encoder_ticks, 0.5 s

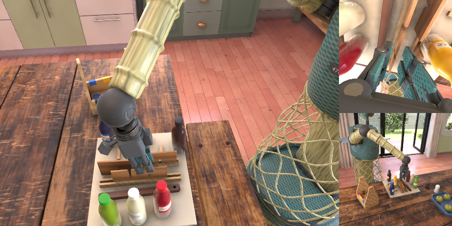R joints 116 7 37 74 -34 -64 52, 845 -4 108, -18 6 -98, -30 -96 0, 22. Torso joints 589. Camera 941 412 741, -27 -65 -71, -92 39 0
3368,2133,2473,2889,1664,1318,2639,22,589

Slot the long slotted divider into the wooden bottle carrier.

3346,2127,2461,2887,1661,1344,2635,22,589
